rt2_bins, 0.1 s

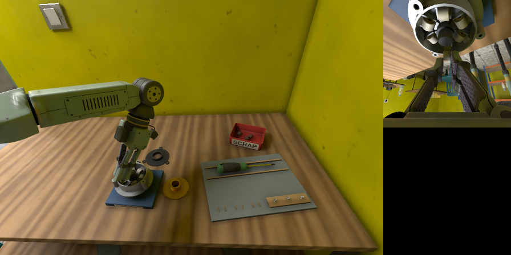R 617 168 107, -55 23 -81, -38 -92 0, 13. Base. Camera 359 -165 511, 75 30 -58, 33 -94 -6

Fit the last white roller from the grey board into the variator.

0 128 128 124 128 128 128 234 128 128 128
